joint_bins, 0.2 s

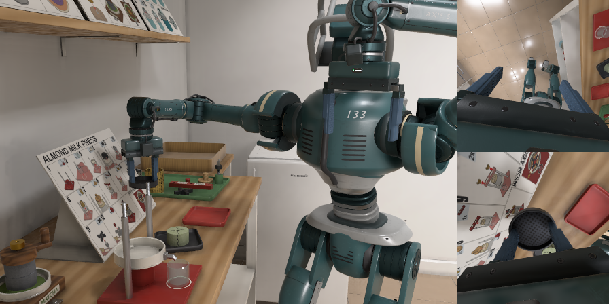R joints 76 93 -68 108 -87 97 -56, 349 -476 144, 1 0 -100, -95 30 -1, 57. L joints 149 39 -117 100 135 -97 53, 376 182 362, 0 0 -100, 0 -100 0, 110. Torso joints 412. Base. Camera 1111 502 491, -74 -64 -21, -65 76 0

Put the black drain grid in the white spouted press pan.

130 96 134 114 122 138 145 139 128 128 128 128 128 128 128 255 128 128 128 128
